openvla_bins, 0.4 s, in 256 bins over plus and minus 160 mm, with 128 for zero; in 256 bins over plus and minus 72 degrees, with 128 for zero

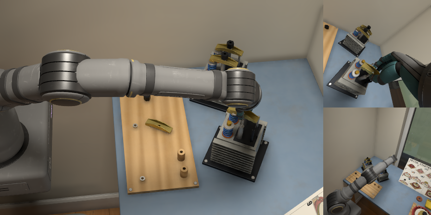R 187 10 1142, 0 64 77, 54 -65 54, 14, tips 13 26 104, 20 52 106, 5 53 105. Base. Camera 1071, 0 -64 -77

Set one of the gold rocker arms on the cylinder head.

129 130 129 128 121 119 1 128 128 128 128 128 128 128 128 128 128 128 128
